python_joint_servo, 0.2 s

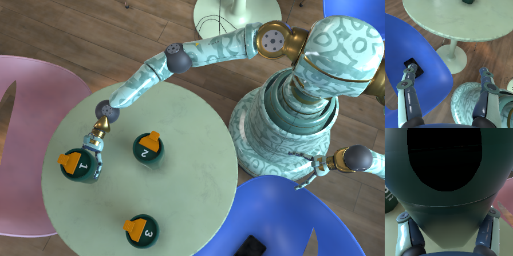R joints 64 63 -41 49 141 -24 13, 592 -508 811, 99 4 -16, 5 -100 5, 69, tips 0 -41 98, 0 40 98. L joints 33 35 -27 144 56 -79 95, 348 23 772, 38 -70 -61, -87 -49 2, 83, tips 0 50 96, 0 -49 97. Torso joints 166. Camera 651 -142 1787, -28 -14 -95, -41 91 -1
right.servo_j([1.109, 1.100, -0.718, 0.856, 2.459, -0.427, 0.227])
right.gripper.move(0.069)
right.move_thumb(0.000, -0.041, 0.098)
right.move_index(0.000, 0.040, 0.098)
left.servo_j([0.583, 0.618, -0.467, 2.519, 0.970, -1.380, 1.655])
left.gripper.move(0.083)
left.move_thumb(0.000, 0.050, 0.096)
left.move_index(0.000, -0.049, 0.097)
torso.move(0.166)

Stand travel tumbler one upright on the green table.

right.servo_j([1.132, 0.990, -0.678, 0.733, 2.459, -0.406, 0.178])
right.gripper.move(0.054)
right.move_thumb(0.000, -0.001, 0.093)
right.move_index(0.000, -0.017, 0.078)
left.servo_j([0.583, 0.618, -0.467, 2.521, 0.970, -1.381, 1.655])
